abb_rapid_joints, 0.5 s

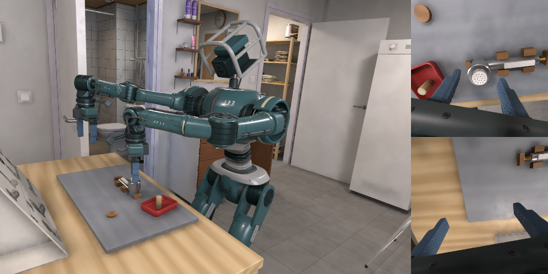R joints 98 49 -86 80 -86 100 -149, 530 -310 174, 0 1 -100, 0 100 1, 110. L joints 90 6 -89 76 90 -91 -137, 481 -34 93, -1 0 -100, -46 -89 0, 62. Torso joints 382. Base. Camera 963 755 467, -70 -67 -24, -70 71 7
T_ROB_R: MoveAbsJ [97.7,48.7,-86.4,79.8,-86.3,99.7,-148.6], vmax, fine, tool0;
T_ROB_R: g_MoveTo 110.0;
T_ROB_L: MoveAbsJ [89.7,5.8,-88.8,75.7,89.8,-91.1,-137.3], vmax, fine, tool0;
T_ROB_L: g_MoveTo 62.4;
Set_torso [382.3];
Set_base [0.0,0.0,0.0];

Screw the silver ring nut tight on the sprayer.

T_ROB_R: MoveAbsJ [97.8,48.6,-86.4,79.7,-86.3,99.8,-148.6], vmax, fine, tool0;
T_ROB_L: MoveAbsJ [96.1,19.2,-85.0,88.2,95.8,-97.1,-137.5], vmax, fine, tool0;
T_ROB_L: g_MoveTo 109.7;
Set_torso [381.2];
Set_base [0.0,-0.1,0.0];
